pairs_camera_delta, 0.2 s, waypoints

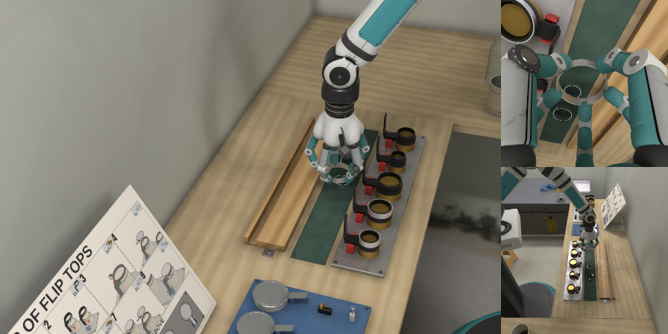R 187 5 1519, 4 80 60, -60 -46 65, 52, tips 0 -36 147, 31 -10 146, 19 26 145, -20 28 146, -35 -11 146. Camera 1834, -4 -80 -60

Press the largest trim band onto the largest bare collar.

position x=+35 y=-15 z=+2 rotation rx=-0.4 ry=-7.8 rz=-5.9 grip=-15 thumb thumb_x=+0 thumb_y=+9 thumb_z=-3 index index_x=-11 index_y=+3 index_z=-4 middle middle_x=-7 middle_y=-8 middle_z=-4 ring ring_x=+7 ring_y=-11 ring_z=-4 little little_x=+13 little_y=+2 little_z=-4
